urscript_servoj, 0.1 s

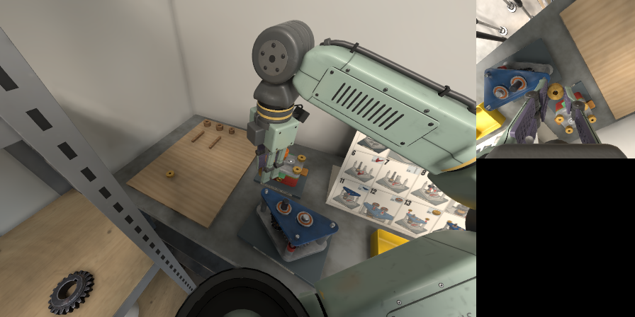R joints 78 108 -54 125 126 -106 -63, 529 -45 182, 2 0 -100, 85 53 1, 26. Torso joints 619. Base. Head 3 44. Camera 238 4 492, 72 4 -69, 5 -100 0
servoj([1.3528, 1.8839, -0.9411, 2.1902, 2.1964, -1.8463, -1.0950])
rq_move(199)
set_torso([0.619])
set_base([0.000, 0.000, 0.0000])
set_head([0.0535, 0.7664])

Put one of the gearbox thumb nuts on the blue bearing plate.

servoj([1.4403, 1.8878, -0.9481, 2.2542, 2.2284, -1.8033, -1.1479])
rq_move(218)
set_torso([0.618])
